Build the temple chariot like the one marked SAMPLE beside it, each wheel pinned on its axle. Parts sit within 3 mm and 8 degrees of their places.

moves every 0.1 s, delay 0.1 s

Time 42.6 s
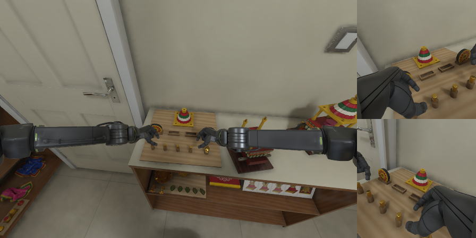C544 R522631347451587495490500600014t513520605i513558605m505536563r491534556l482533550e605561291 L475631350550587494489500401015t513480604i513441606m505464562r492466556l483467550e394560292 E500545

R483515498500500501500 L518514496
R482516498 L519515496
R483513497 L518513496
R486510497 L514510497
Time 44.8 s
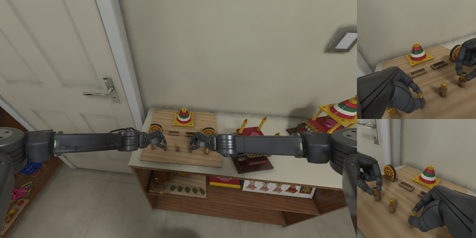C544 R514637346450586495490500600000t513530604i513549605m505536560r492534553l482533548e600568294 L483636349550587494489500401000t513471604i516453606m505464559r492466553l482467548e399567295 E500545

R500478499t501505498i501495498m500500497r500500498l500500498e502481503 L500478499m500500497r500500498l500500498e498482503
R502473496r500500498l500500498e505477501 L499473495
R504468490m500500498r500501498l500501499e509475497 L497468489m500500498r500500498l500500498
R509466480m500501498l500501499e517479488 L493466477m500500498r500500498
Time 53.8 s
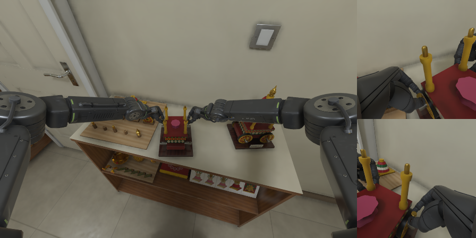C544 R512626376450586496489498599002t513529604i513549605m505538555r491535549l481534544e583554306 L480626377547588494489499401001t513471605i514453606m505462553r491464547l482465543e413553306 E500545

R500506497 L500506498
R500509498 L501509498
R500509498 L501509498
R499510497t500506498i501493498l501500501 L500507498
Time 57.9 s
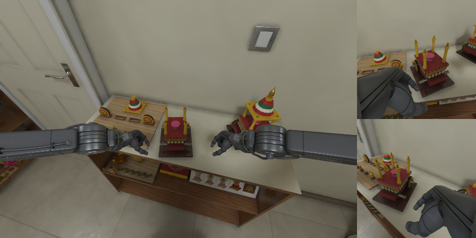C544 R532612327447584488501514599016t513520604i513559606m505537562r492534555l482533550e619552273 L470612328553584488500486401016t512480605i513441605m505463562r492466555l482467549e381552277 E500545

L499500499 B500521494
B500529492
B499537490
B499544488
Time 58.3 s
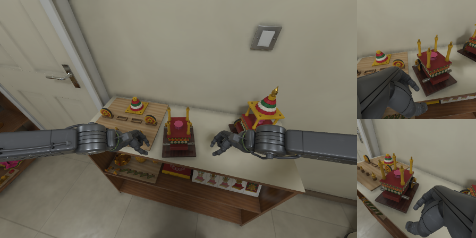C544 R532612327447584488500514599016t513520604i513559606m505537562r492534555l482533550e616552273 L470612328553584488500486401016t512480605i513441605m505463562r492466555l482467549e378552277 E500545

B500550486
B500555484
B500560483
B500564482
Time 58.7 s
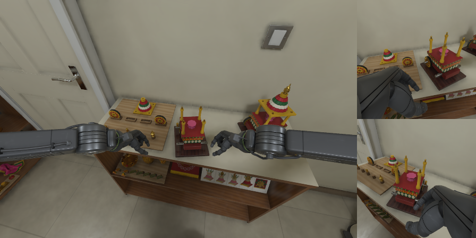C544 R532612327447584488500514599016t512520604i513559606m505537562r492534555l482533550e616552273 L470612328553584488500486401016t512480605i513441605m505463562r492466555l482467549e378552278 E500545

B500567481
B500568481
B500569481
B500568481
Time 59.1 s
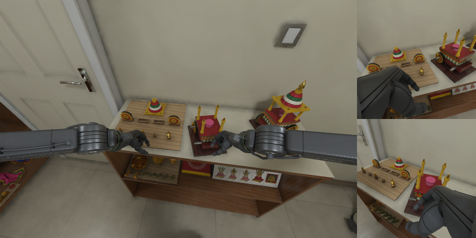C544 R532612327447584488501514599016t513520604i513559606m505537562r492534555l482533550e616552273 L470612328553584488500486401016t512480605i513441605m505463562r492466555l482467549e378552278 E500545

B500567481
B500564482
B500561483
B500556484
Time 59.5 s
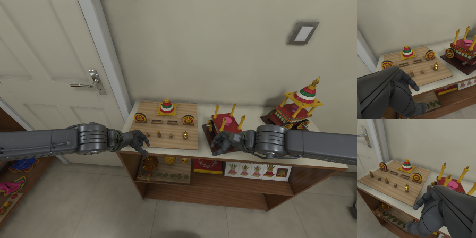C544 R533612327447584488501514599016t513520604i513559606m505537562r492534555l482533550e617552273 L470612328553584488500486401016t512480605i513441605m505463562r492466555l482467549e379552278 E500545

B500550486
B499544488
B499537490
B500530492
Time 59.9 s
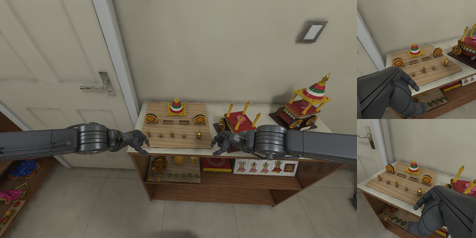C544 R533612327447584488501514599016t513520604i513559606m505537562r492534555l482533550e619552273 L471612328553584488500486401016t512480605i513441605m505463562r492466555l482467549e381552278 E500545

B500521494
R502500500 B500513496
hold
hold
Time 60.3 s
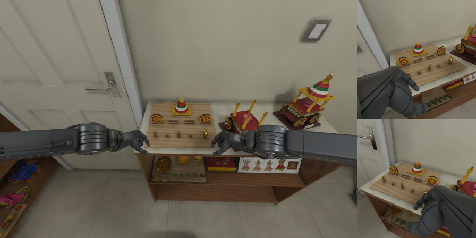C544 R533612327447584488501514599016t513520604i513559606m505537562r492534555l482533550e621552273 L471612328553584488500486401016t512480605i513441605m505463562r492466555l482467549e383552278 E500545

hold
hold
hold
R499500500500501500500 L498500500500499500500
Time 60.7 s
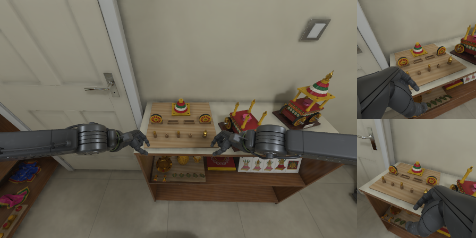C544 R532612327447584488501514599016t513520604i513559606m505537562r492534555l482533550e619552274 L470612328553584488500486401016t512480605i513441605m505463562r492466555l482467549e381552277 E500545

R501501508500507500500t500494500i499506500 L499501507500494500500t500506500i500494500
R504502517499513501500t500488500i499511500 L499502514500488499500t500511500i500489500
R505504525499519501500t500484500i500516500 L498503522499482499500t501516500i500484500
R506505530499523501500t500483500i500517500 L496504527499479499500t501517500i500483500
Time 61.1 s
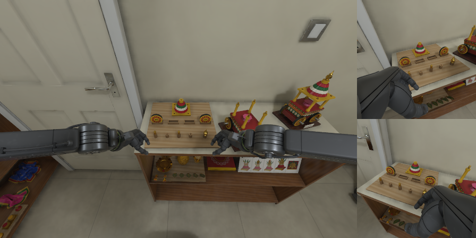C544 R533613330446584492509515598028t512512605i512567606m505537562r492534555l482533550e618553276 L470612331554584492507486401027t512488605i513433605m505463562r492466555l482467549e383553280 E500545

R505506532499525501500t500486500i500513500 L496505529499477499500t500515500i500486500
R506505533499526501500 L496505529499476499500
R506505533499526501500 L497505529499476499500
R506505533499526501500 L497505529499476499500e518506521
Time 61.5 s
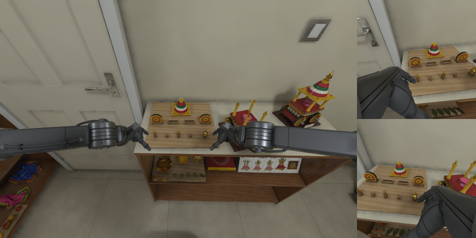C544 R535615341444583506535517592052t512495605i512583606m505537562r492534555l482533550e614555282 L469614341555583504532484407053t512505605i513416605m505463563r492466555l482467549e387556285 E500545

R505505533500525500500 L497504529500476499500e519505521
R505505533500525500500 L496505529500476499500e520504521
R505505533499525501500 L497505529499476499500
R505505533499526501500 L497505529499476499500
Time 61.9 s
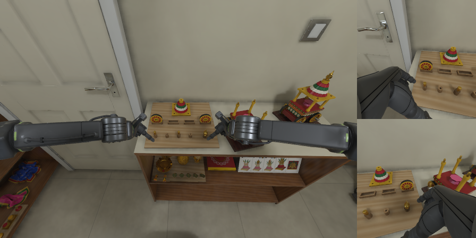C544 R537617353448583520559518578052t512495605i512583606m505537562r492534555l482533550e608558289 L468616351554583518555482419053t512505605i513416605m505463563r492466555l482467549e393557291 E500545

R505505533499526501500e474505524 L498504529499476499500
R504505532499526501500e472505524 L497504529499476500500
R504505532499526501500e469501525 L497505529499476500500
R504505533499526500500e467495525 L497505529499476499500
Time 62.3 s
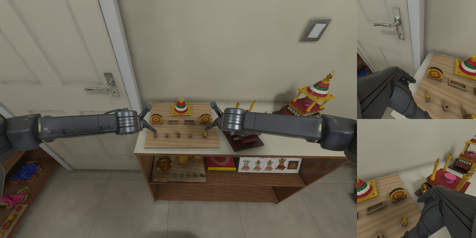C544 R539619364454582533579521558052t512495605i512583606m505537562r492534555l482533550e600559296 L466618361548582530575480437053t512505605i513416605m505463563r492466555l482467549e401559298 E500545

R504506534499525500500e461490527 L498505529499476499500
R503507534499525500500e458487526 L498505529499476499500
R501512535500523500500e454492525 L498506530499476499500e536502520
R499517535500521500500e453503522 L499508531500476500500e540499520
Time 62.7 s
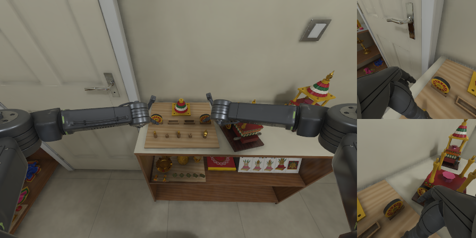C544 R540622376465583543592522533052t512495605i512583606m505537562r492534555l482533550e587556304 L465620371539583541589478459053t512505605i513416605m505463563r492466555l482467549e410561303 E500545

R496519528500514500500 L501513531500479500500e542503519
R495519520 L504517530500482500500
R496513510 L505519524500488500500
L506517517
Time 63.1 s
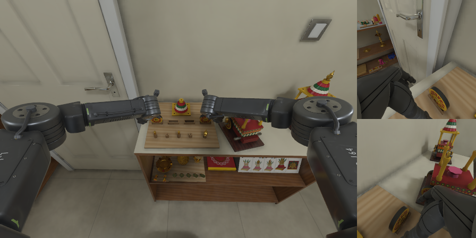C544 R540627385471583548596522518052t512495605i512583606m505537562r492534555l482533550e576559308 L466624382529583548596477481053t512505605i513416605m505463563r492466555l482467549e423563308 E500545

L504512509
hold
L500502500
hold
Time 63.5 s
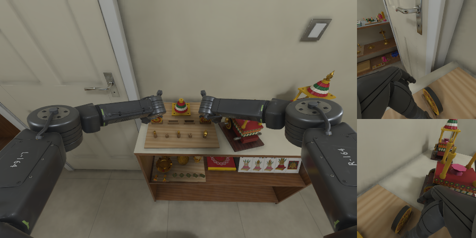C544 R539629386472583548596522518052t512495605i512583606m505537562r492534555l482533550e576559309 L467628386527583549596478485053t512505605i513416605m505463563r492466555l482467549e427565309 E500545

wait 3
R500499499
R501499500
hold
hold
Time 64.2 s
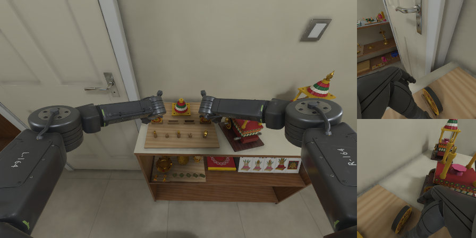C544 R539629386472583548596522518052t512495605i512583606m505537562r492534555l482533550e576559309 L467628386527583549596478484053t512505605i513416605m505463563r492466555l482467549e427565309 E500545

hold
R498504501500505500500 L502505502500495500500
R497510504501510501500 L503511506500491500500
R496515507501514501500 L505516509500488499500
R495518509500514500500 L505517511500488500500
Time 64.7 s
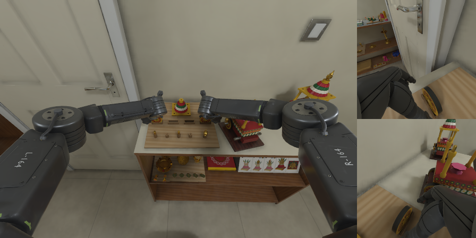C544 R539630388474583550597523512052t512495605i512583606m505537562r492534555l482533550e571562310 L467630387524583550597477490053t512505605i513416605m505463563r492466555l482467549e432567310 E500545

R495517509500511500500 L505516510500491500500
R495516507500507500500 L504514509
R496513506 L503513507501497500500
R497511505 L503511505
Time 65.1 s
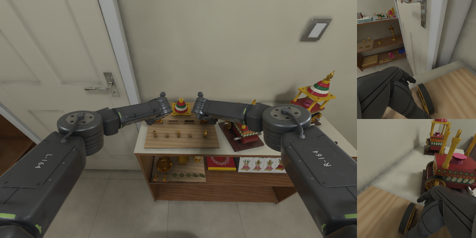C544 R538636391480583552597523501052t512495605i512583606m505537562r492534555l482533550e563567310 L469636391520583552597477499053t512505605i513416605m505463563r492466555l482467549e441571310 E500545

R498507503 L501507503
L501503501
hold
R500499499
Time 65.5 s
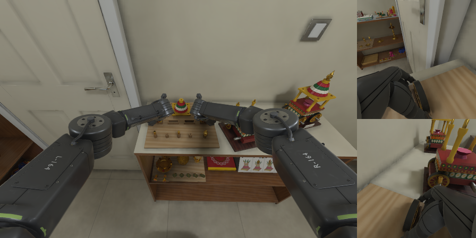C544 R537639392480583553597523500052t512495605i512583606m505537562r492534555l482533550e560569310 L469639392519583553597477500053t512505605i513416605m505463563r492466555l482467549e444573310 E500545

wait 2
Rt500505500i500497500 Lt500496500i500504500l500501501
Rt500511500i500491500 Lt500490500i500510500
Rt500511500i500491500 Lt500490500i500510500
Rt500503500i500497500 Li500505500
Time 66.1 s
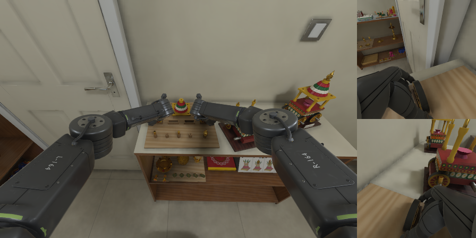C544 R537639392480583553597523500041t512503605i512577606m505537562r492534555l482533550e560569310 L469639392519583553597477500042t513498605i513424606m505463563r492466555l482467550e444573310 E500545

Rt500502501i500498501m500500499 Lt500498500m500500499l501500499
Rt501509501i501490501m500500497r500500498l501501498 Lt501491501i501510501m500500497r500500498l501500498
Rt501516500i501483500 Lt501484500i501517500
Rm500500497r500500498 Lt501484500m500500497r500500498l501500498
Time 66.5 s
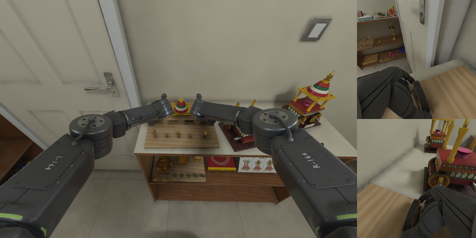C544 R537639392480583553597523500039t513504605i513576606m505537560r492534554l482533548e560569310 L469639392519583553597477500040t513497605i513426606m505463561r492466554l482467549e444573310 E500545

R500495499t501516499m500500497r500500498l500500498 L500495498t501483499i501516499m500500497r500500498l501500498
R500488499r500500498 L500488498r500500498
R500480498500498500500m500500497r500500498l500500498 L500480498500502500500m500500497r500500498l500500498
R500476496500495500500t500515499r500500498l500501498 L500476496500506500500r500500498l500500498e485484503
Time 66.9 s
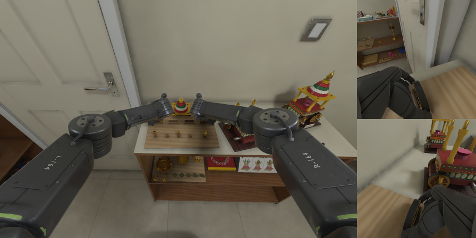C544 R537637392480583553597523500039t513505605i512575606m505537557r492534552l482533546e561567311 L469637392519583553597477500039t513496605i513426606m505463557r492466552l483467547e442572310 E500545

R501474493500489500500 L499475494500512500500
R501475491500483500500i501484500m500500498r500500498l500501498 L499475492500518500500m500500498r500500498l500499498
R501476490500478500500 L499476490500522500500
R500478488500476500500 L499477487500524500500m500499498r500499498
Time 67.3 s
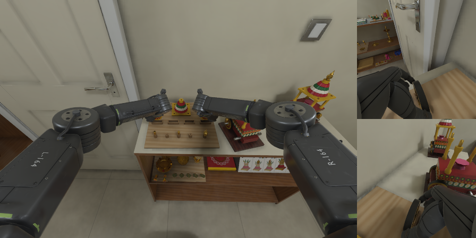C544 R537629391474583550597523513039t513505605i512575606m506537554r492534549l482535544e571561310 L469629391526583550597478487039t513496605i513426606m505463555r492466550l482467545e432566310 E500545

R499479484501475500500m500501499r500501499 L499479484500525500500
R499481479501475500500 L499481479500526500500
R499483473501475500500 L498483473500526500500e461485488
R498486467501475500500 L498486467501526500500r500499499l500499499
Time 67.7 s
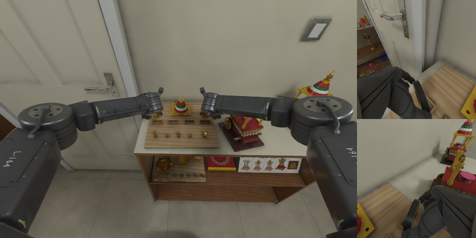C544 R536623385462582542589522539039t513505605i512575606m506538553r492535548l482535543e583555306 L470623386539583541589478460039t513496605i513426606m505462553r492465548l482466544e419561307 E500545

R498488462501474499500r500501499l500500499 L498489462501525500500
R497491457501474499500 L498491458501525500500
R496492455501474499500 L498492455501525501500
R496493454501475499500 L498493454502525501500e464490477
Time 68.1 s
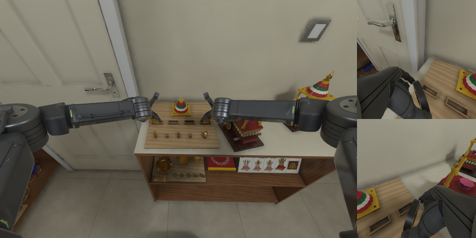C544 R535620373452582530575520563039t513505605i512575606m505538553r492536547l482535543e595552300 L469620373548582530574479437039t513496605i513426606m505462553r492464548l482465543e406558301 E500545

R496493454502475499500e529492477 L498493454502526501500e467492476
R496493454502475499500 L498493454501526501500e468490475
R496492454501475499500 L498492454501526501500
R496492454501474499500 L498492454501525501500
